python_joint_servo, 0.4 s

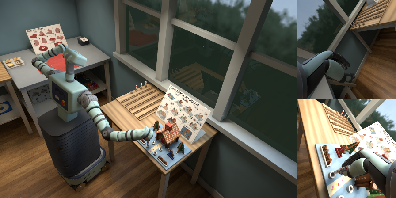R joints -18 66 73 63 138 -134 -19, 199 -720 98, 0 0 -100, 93 37 0, 5, tips 13 31 105, 17 49 106, 5 48 106. L joints -15 87 63 134 136 -97 44, 336 328 220, 0 0 -100, -88 48 0, 22, tips 12 -22 105, 18 -57 105, 4 -57 105. Torso joints 180. Base. Camera -579 -1328 1297, 60 49 -64, 66 -75 5
right.servo_j([-0.316, 1.155, 1.281, 1.097, 2.413, -2.332, -0.338])
right.gripper.move(0.005)
right.move_thumb(0.013, 0.031, 0.105)
right.move_index(0.017, 0.049, 0.106)
right.move_middle(0.005, 0.048, 0.106)
left.servo_j([-0.264, 1.512, 1.095, 2.344, 2.375, -1.691, 0.762])
left.gripper.move(0.022)
left.move_thumb(0.012, -0.022, 0.105)
left.move_index(0.018, -0.057, 0.105)
left.move_middle(0.004, -0.057, 0.105)
torso.move(0.180)
base.move(0.000, 0.000, 0.000)

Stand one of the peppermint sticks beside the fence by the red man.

right.servo_j([-0.285, 1.103, 1.302, 1.139, 2.343, -2.302, -0.380])
right.gripper.move(0.000)
right.move_thumb(0.014, 0.041, 0.102)
right.move_index(0.017, 0.045, 0.105)
right.move_middle(0.005, 0.044, 0.104)
left.move_thumb(0.013, -0.022, 0.104)
